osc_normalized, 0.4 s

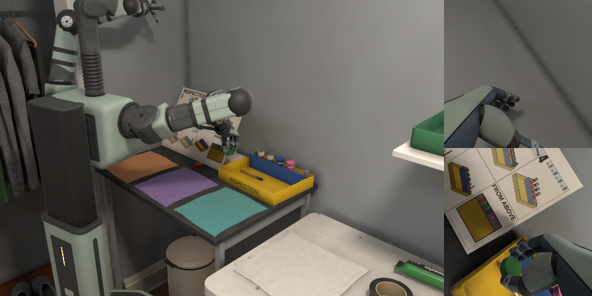R 457 -286 114, 3 -5 -100, 100 -5 3, 26, tips 13 20 104, 20 59 105, 5 59 105, -8 36 48. L 546 137 630, 79 18 -58, -44 -49 -75, 80, tips 12 7 104, 18 -85 106, 3 -86 105, -11 -86 102. Base. Camera -872 -1075 757, 79 49 -38, 53 -85 0

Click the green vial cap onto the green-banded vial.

[0.241, -0.276, 0.051, 0.008, 0.006, -0.054, 0.71, 0.000, 0.000, 0.000, 0.000, 0.000, 0.000, 0.000, 0.000, 0.000, 0.000, 0.000, 0.000, -0.001, 0.002, 0.000, 0.000, 0.000, 0.000, -0.98, 0.000, 0.000, 0.000, 0.000, 0.000, 0.000, 0.000, 0.000, 0.000, 0.000, 0.000, 0.000, 0.000, 0.000, 0.000]
